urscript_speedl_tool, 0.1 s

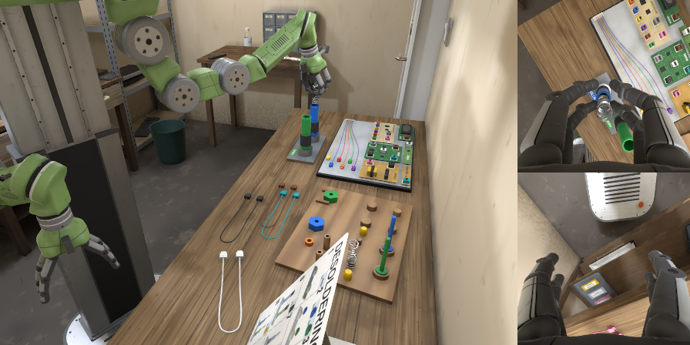R -414 586 556, 0 100 0, 78 0 63, 126, tips 18 -74 147, 18 74 147, -18 74 147, -18 -74 147. L 208 415 1279, 27 94 21, 63 0 -78, 14, tips 19 15 147, 18 -15 147, -18 -16 147, -18 16 147. Base. Camera 1427, -1 51 86, 100 3 0

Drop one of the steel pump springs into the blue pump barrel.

speedl(in_tool([0.000, 0.000, 0.000, 0.00, 0.00, 0.00]), a=5) # right
rq_move(0) # right
set_thumb([0.000, 0.000, 0.000]) # right
set_index([0.000, 0.000, 0.000]) # right
set_middle([0.000, 0.000, 0.000]) # right
set_ring([0.000, 0.000, 0.000]) # right
speedl(in_tool([-0.011, 0.001, 0.026, 0.00, 0.00, 0.00]), a=5) # left
rq_move(226) # left
set_thumb([0.000, 0.000, 0.000]) # left
set_index([0.000, 0.000, 0.000]) # left
set_middle([0.000, 0.000, 0.000]) # left
set_ring([0.000, 0.000, 0.000]) # left
set_base([0.000, 0.000, 0.00])
